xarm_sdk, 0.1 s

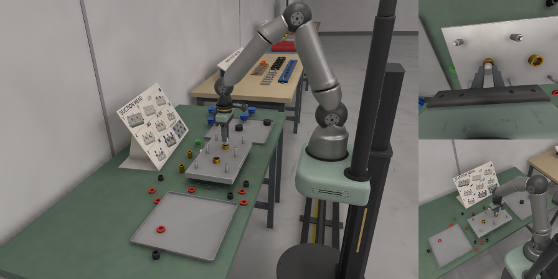R 449 54 111, 0 0 -100, -2 100 0, 18. Base. Camera 60 1218 700, 33 -84 -44, -94 -35 -5
arm.set_servo_cartesian([449.4, 53.5, 111.1, -179.9, 0.0, -179.1])
arm.set_gripper_position(142)
base.move(0.0, 0.0, 0.0)

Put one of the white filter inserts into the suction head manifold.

arm.set_servo_cartesian([449.3, 53.5, 99.1, -179.9, 0.1, -179.1])
arm.set_gripper_position(0)
base.move(0.0, 0.2, 0.0)
